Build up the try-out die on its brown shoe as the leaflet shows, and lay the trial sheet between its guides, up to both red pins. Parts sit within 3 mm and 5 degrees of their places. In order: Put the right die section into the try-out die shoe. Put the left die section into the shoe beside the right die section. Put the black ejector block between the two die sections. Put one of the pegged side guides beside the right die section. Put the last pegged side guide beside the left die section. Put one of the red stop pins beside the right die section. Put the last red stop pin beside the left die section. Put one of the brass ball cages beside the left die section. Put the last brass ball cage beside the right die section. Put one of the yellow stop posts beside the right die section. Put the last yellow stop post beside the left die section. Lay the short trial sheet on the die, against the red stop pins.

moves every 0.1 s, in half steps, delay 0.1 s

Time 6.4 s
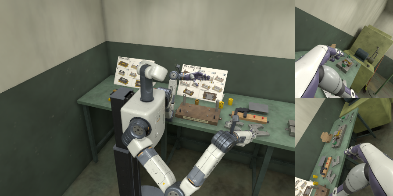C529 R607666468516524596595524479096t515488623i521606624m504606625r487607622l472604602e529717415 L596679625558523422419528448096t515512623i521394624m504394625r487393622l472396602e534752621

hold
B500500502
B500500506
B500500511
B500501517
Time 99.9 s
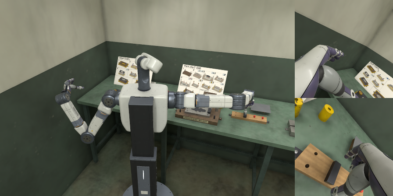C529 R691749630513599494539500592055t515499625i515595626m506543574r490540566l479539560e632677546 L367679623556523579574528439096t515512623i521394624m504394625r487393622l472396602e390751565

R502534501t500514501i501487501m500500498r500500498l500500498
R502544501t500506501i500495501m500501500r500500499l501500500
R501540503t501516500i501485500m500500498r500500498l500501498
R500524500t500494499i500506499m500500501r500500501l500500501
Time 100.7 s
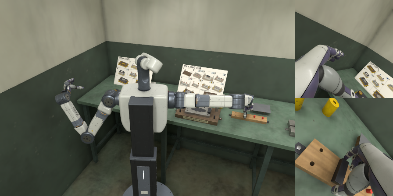C529 R691757630513599495539500592051t515501625i515592626m506543574r490540566l479539559e632679549 L367679623556523579574528439096t515512623i521394624m504394625r487393622l472396602e390751565

Ri500494500
Rt500506500i500494500
Rt500505500i500495500
Rt500504500i500494500
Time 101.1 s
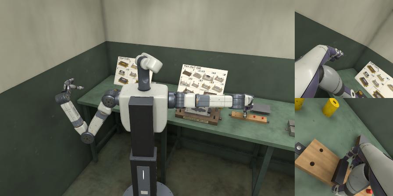C529 R691757630513599495539500592043t515506624i515586625m506543574r490540566l479539559e632679549 L367679623556523579574528439096t515512623i521394624m504394625r487393622l472396602e390751565

Rt500504500i500494500
Rt500501500i500499500
Rt501512500i501488500m500500498r500500499l500500499
Rt501524497i502476497m500500497r500500497l501500497
Rt502533494i503468493m500500497
R500498500m500500497r500500497l501501497
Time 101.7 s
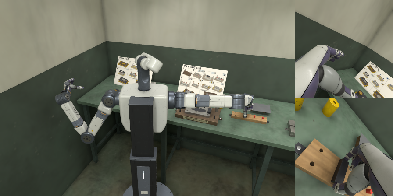C529 R691757630513599495539500592038t515510624i515583625m506543572r490540564l479539557e632679549 L367679623556523579574528439096t515512623i521394624m504394625r487393622l472396602e390751565

R500486500t502533494i503467493m500500497r500500497
R500470500m500500497r500500497l500500498
R500452500m500500497r500500497l500500498
R497436498
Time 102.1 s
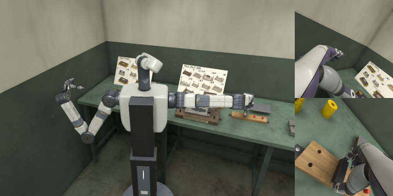C529 R691752631513599495539500592038t515510625i515582625m506544568r490540560l479540554e632677547 L367679623556524579574528439096t515512623i521394624m504394625r487393622l472396602e390751565

R490416501t502533493m500500497r500501497l500501498
R478402505e495494471
R461402508m500500497l500501498
R445408511m500501498r499501499
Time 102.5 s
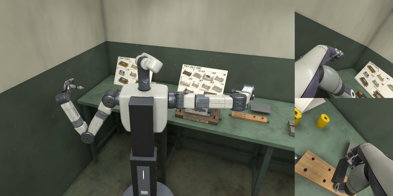C529 R688736631513599495539499592038t515510625i515583625m506544565r491541557l479541552e631676542 L367679623556523579574528439096t515512623i521394624m504394625r487393622l472396602e390752565

R425422515
R411440518
R400458520m500501499r500501499l500501499
R396474523
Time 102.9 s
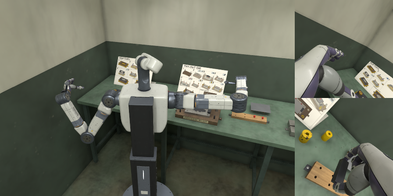C529 R671721634513599495539499592038t515510624i515583625m506545563r490542557l478541551e630673536 L367679623556524580574528439096t515512623i521394624m504394625r487393622l472396602e389752565

R394488523
R391494524
R389498523
R392498522e507514522
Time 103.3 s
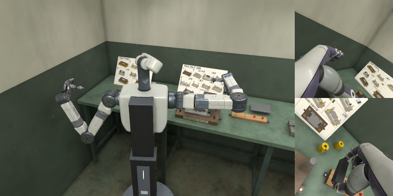C529 R645718640513599495539499592038t515510624i515583625m506545563r490542556l478542550e630672536 L367679623556524579574528439096t515512623i521394624m504394625r487393622l472396602e389752565

R394500523
R392500525
R391500524
R391498524
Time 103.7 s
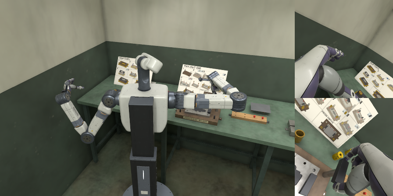C529 R625718644513599495539499592038t515510624i515583625m506545563r490542556l478542550e631675542 L367679623556524579574528439096t515512623i521394624m504394625r487393622l472396602e390752565

R391502524
R389508523
R395516521
R396526523
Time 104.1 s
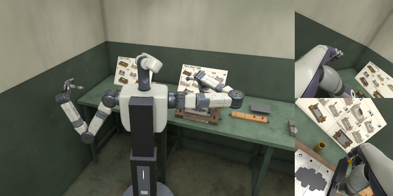C529 R602720648513599495539499592038t515510624i515583625m506545563r490542556l478542550e633679556 L367679623556524579574528439096t515512623i521394624m504394625r487393622l472396602e390752565

R405544521
R419562518
R439578512
R460584507e487532537
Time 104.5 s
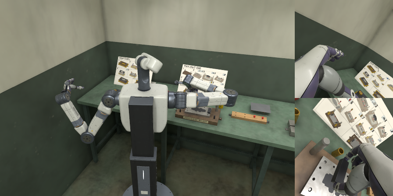C529 R581733653513599495539500592038t515510624i515583625m506545563r490542556l478542550e630690578 L367679624556524579574528439096t515512623i521394624m504394625r487393622l472396602e390752565

R481570504e493520517
R493550500
R497526501
hold
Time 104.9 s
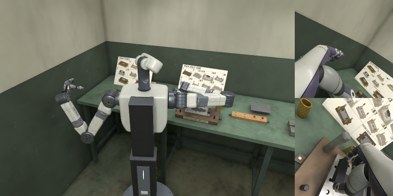C529 R579745653513599495539500592038t515510624i515583625m506545563r490542556l478542550e629693581 L367679623556524579574528439096t515512623i521394624m504394625r487393622l472396602e389752565

hold
R501498498
hold
R499504497501500498500
R498510496
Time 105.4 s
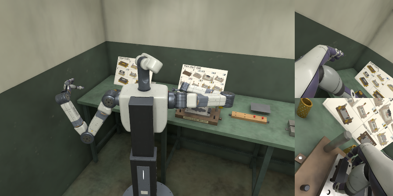C529 R579745653512599495539500592038t515510624i515583625m506545563r490542556l478542550e629693581 L367679623556524579574528439096t515512623i521394624m504394625r487393622l472396602e389752565

R497512498501500498500
R498508499
R500508500
R500510500
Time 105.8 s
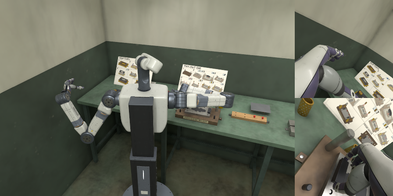C529 R578747653514599496539499592038t515510624i515583625m506545563r490542556l478542550e629695581 L367679623556524579574528439096t515512623i521394624m504394625r487393622l472396602e389752565

R500512500
R500512500
R500508500
hold
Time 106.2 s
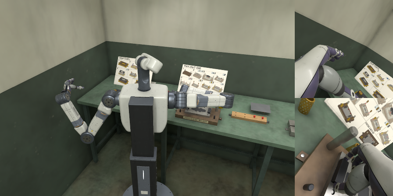C529 R578750653514599496539499592038t515510624i515583625m506545563r490542556l478542550e629695581 L367679623556524579574528439096t515512623i521394624m504394625r487393622l472396602e389752565

hold
R500502500t501517498i501483498
Rt500499500i500499500
Rt500498500i500502500
Rt500496500i500504500
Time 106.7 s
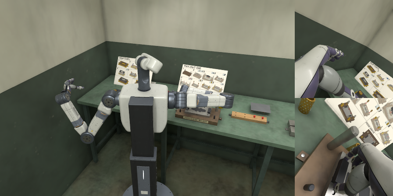C529 R578750653514599496539499592042t515508624i515585625m506545563r490542556l478542550e629695581 L367679623556523579574528439096t515512623i521394624m504394625r487393622l472396602e389752565

Rt500490500i500510500m500499503r500499502l500499501
Ri500511500m500499506r500498506l501498505
Rt500495500i500505500r500500505l500499504
Rm500500506r500499503l500500504
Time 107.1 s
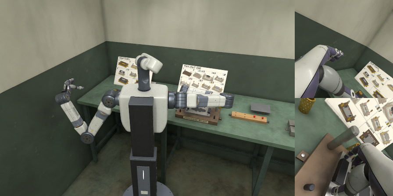C529 R578750653514599496539499592055t514499624i515595625m506544567r490541560l478540554e629695581 L367679623556523579574528439096t515512623i521394624m504394625r487393622l472396602e389752565

R500494500t500501500i500498500m500500505r500500502l501499504
R500482500t501501500m500499505r500500502
R500470500r500500502l501499503
R501460498r500500502
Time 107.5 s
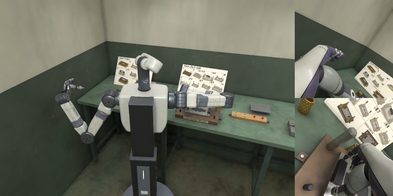C529 R578748653514599496539499592053t515500624i515593625m506543573r490541563l479539558e629695581 L367679623556523579574528439096t515512623i521394624m504394625r487393622l472396602e389752565

R501460498r500500502l500500501
R500466500r500500502
R498478499
hold
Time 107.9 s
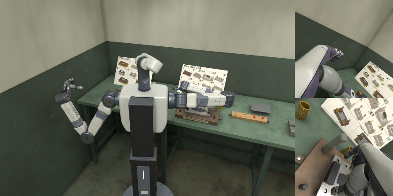C529 R579740653514599496539498592053t515500624i515593625m506543574r490540565l479539559e629693581 L367679623556523579574528439096t515512623i521394624m504394625r487393622l472396602e389752565

hold
hold
R502482501t500512500i500489500
R507460500
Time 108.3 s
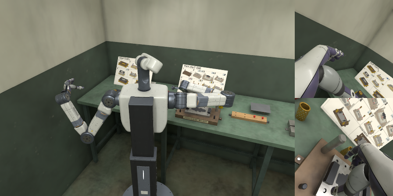C529 R578739652514599496539499592052t515500624i515593626m506543574r490540566l479539559e629692581 L367679623556523579574528439096t515512623i521394624m504394625r487393622l472396602e389752565

R528442494499498497500t500511500i500489500
R551434488498496496500t500510500i500489500
R575444480498494496500t500510500i500488500
R592458477499492497500t500509500i500494500
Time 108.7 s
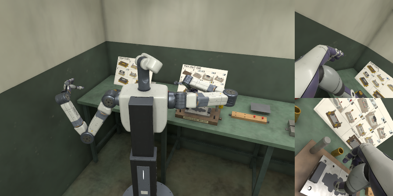C529 R586727651516599495537499593029t515516625i515576626m506543574r490540566l479539559e631688576 L367679623556523579574528439096t515512623i521394624m504394625r487393622l472396602e389752565

R600472475499492494500t500499500i500498500
R602484476499492494500t500505499i501490498m500500499r500500499
R602494476499492494500t500504500i500497500m500501500r500500501
R603498475499492494500t500511498i501490498m500500499r500500499l500500499
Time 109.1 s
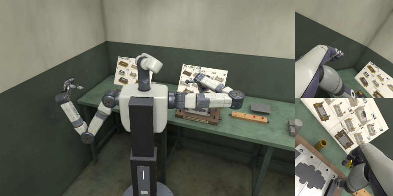C529 R610722645520598495531498595017t515523624i516567625m506543573r490540566l479539559e633677550 L367679623556523579574528439096t515512623i521394624m504394625r487393622l472396602e389752565

R606500474499492494500t499501500i499503500m500500501r500500501l500500501e488474425
R603500475499492494500l500500501e487484436
R602500476499492494500t500497501i499505501
R605500476499492494500
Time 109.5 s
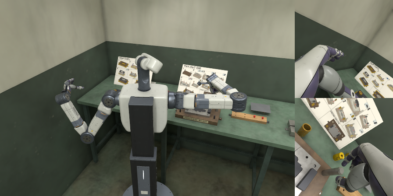C529 R630721641524597496525498597016t515525624i515569625m506543574r490540566l479539560e631674539 L367679623556523579574528439096t515512623i521394624m504394625r487393622l472396602e389752565

R606502474499492494500
R603500475499492494500
R603500475499492494500
R605500476500492493500
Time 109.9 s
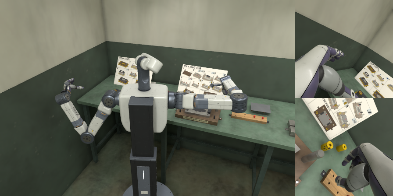C529 R655721635528596496519499598016t515525624i515570625m506543574r490540566l479539560e628670531 L367679623556523579574528439096t515512623i521394624m504394625r487393622l472396602e390752565

R605500476500492493500
R606502474499492494500e502508504
R603506475499492494500e507516514
R602510476499492494500
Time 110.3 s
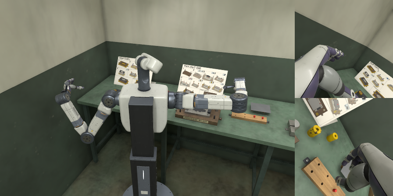C529 R675722630531595497514499599016t515525624i515570625m506543574r490540566l479539560e628671531 L367679623556523579574528439096t515512623i521394624m504394625r487393622l472396602e389752565

R599520477497492493500
R596534478498492492500
R587552481500492493500
R573568484499494494500
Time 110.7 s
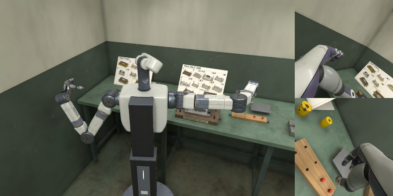C529 R698729625536593498507499600016t515525624i515570625m506543574r490540566l479539560e631675539 L367679623556523579574528439096t515512623i521394624m504394625r487393622l472396602e390752565

R554580488
R534584492499498497500
R517572497
R506550499
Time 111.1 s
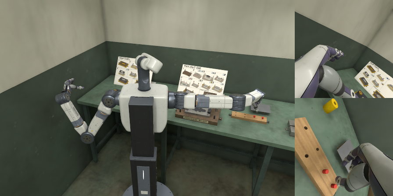C529 R707745624537593499505499600016t515525624i515569625m506543574r490540566l479539560e632679547 L367679623556524579574528439096t515512623i521394624m504394625r487393622l472396602e390752565

R500526500
hold
R498500499
hold
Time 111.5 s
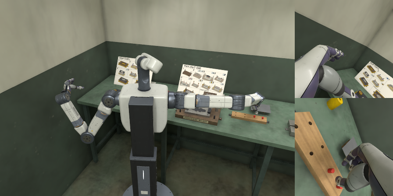C529 R707749623537593499505499600016t515525624i515569625m506543574r490540566l479539560e632679548 L367679623556523579574528439096t515512623i521394624m504394625r487393622l472396602e390752565

R500502500t500501500l500500499
R500516500t501508499i501493499m500500499r500500499
R500534500498498499500t500502500i500497500m500501500
R500540500t500509498i501492498m500500499r500500499
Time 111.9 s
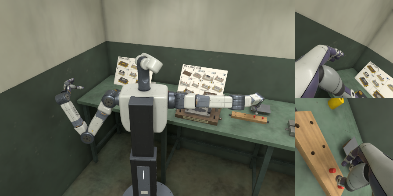C529 R707751623537593498505500600011t516529624i515566625m506543574r490540566l478539559e632679548 L367679623556523579574528439096t515512623i521394624m504394625r487393622l472396602e390752565

R500538500t499498500i499501500m500500501r500500501
R500524500r500500501
hold
hold
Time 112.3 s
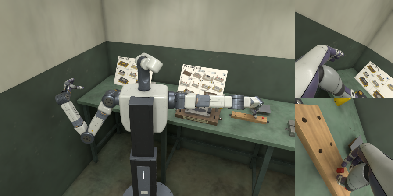C529 R707757623538593498504500600012t515528624i515566625m506543575r490540566l478539559e633681551 L367679623556523579574528439096t515512623i521394624m504394625r487393622l472396602e390752565

hold
Rt500504500i500497500
hold
Rt500504500i500496500
Rt500503500i500496500
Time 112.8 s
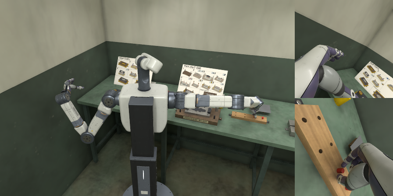C529 R707757623538593498504500600007t515531624i515563625m506543575r490540566l478539559e633681551 L367679623556523579574528439096t515512623i521394624m504394625r487393622l472396602e390752565

Rt500503500
Rt500503500i500496500
Rt500503500i500496500
Rt500501500i500498500
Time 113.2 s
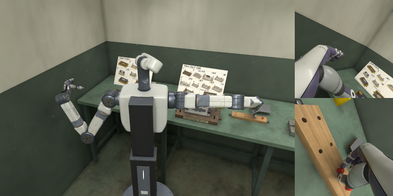C529 R707757623538593498504500600002t515534624i516560626m506543575r490540566l478539559e633681551 L367679623556523579574528439096t515512623i521394624m504394625r487393622l472396602e390752565

Rt501503499i501497499m500500499r500500499
Rt501507497i501493497m500500497r500500497l501500498
R500494500
R500480500t501508498i501493498m500500497r500500497l501501497
R500464500m500500497r500500497
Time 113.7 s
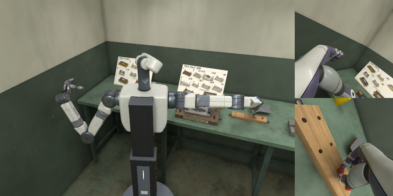C529 R707756624538593498504500600001t515535623i516558625m507544572r490540564l479539557e633681550 L367679623556524579574528439096t515512623i521394624m504394625r487393622l472396602e390752565

R500452500m500500497r500500497l500500498
R500436500m500500497r500500497l500500498
R500416500
R497400501m500500497r500500497l500501498
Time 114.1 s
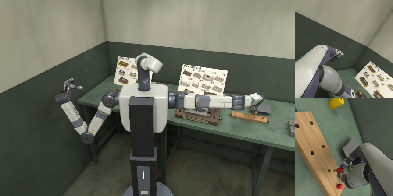C529 R707745624538593498504500600001t515535624i516559625m507544568r490540560l479540554e632678546 L367679623556523579574528439096t515512623i521394624m504394625r487393622l472396602e390752565

R492392502
R474400507500498500500m500500497r500501498l500501498
R448418516500494500500e494496470
R424444524500492500500m500501497r499501499l500501498
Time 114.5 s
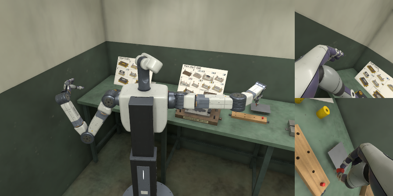C529 R703723625538592499503500600001t515535624i516559625m507544565r490541558l478541552e631676540 L367679623556523580574528439096t515512623i521394624m504394625r487393622l472396602e390752565

R406472529500490500500
R398492531499488502500r500501499
R395500531501488503500
R395502531501488503500
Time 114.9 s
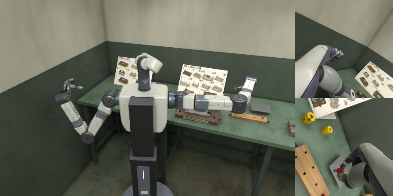C529 R683718631538592502496500600001t515535624i516559625m507545563r490542556l478542551e629674534 L367679623556523580574528439096t515512623i521394624m504394625r487393622l472396602e390752565

R395502531500488500500r499501499
R397500532500488500500
R397500532499488502500
R397500532499490502500
